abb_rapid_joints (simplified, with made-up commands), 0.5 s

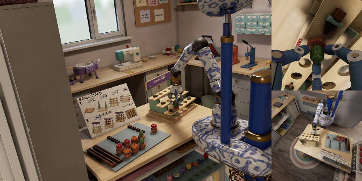R joints 9 30 3 106 -4 39 -17, 519 -42 914, 8 -3 -100, 97 24 7, 31, tips 0 -24 147, 21 12 146, -20 12 147. Torso joints 536. Base. Camera -786 1147 1661, 79 -51 -33, -57 -82 -10
MoveAbsJ [8.9,30.2,3.4,106.4,-3.7,39.1,-17.3], v10, fine, tool0;
g_MoveTo 31.4;
Set_thumb [0.0,-23.8,146.5];
Set_index [20.7,11.6,146.4];
Set_middle [-20.3,11.8,146.6];
Set_torso [536.3];
Set_base [0.0,0.0,0.0];

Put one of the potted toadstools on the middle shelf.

MoveAbsJ [3.4,25.3,3.7,106.7,-3.9,43.7,-11.0], v150, fine, tool0;
g_MoveTo 36.1;
Set_thumb [0.0,-27.6,146.6];
Set_index [23.3,13.3,146.4];
Set_middle [-23.2,13.3,146.6];
